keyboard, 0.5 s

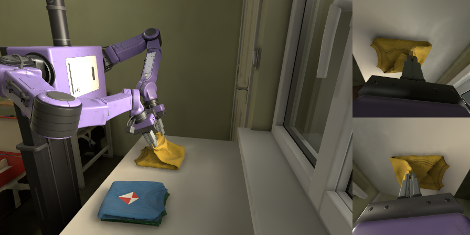R -91 396 802, 37 92 12, -93 35 14, 3. L -68 397 923, 31 92 -22, 93 -35 -14, 3. Base. Camera 1258, 0 33 94, 100 -1 0

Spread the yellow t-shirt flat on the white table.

R> a40 f42 w7 k1 l5 x2 L> a40 f42 w8 k1 l5 x3
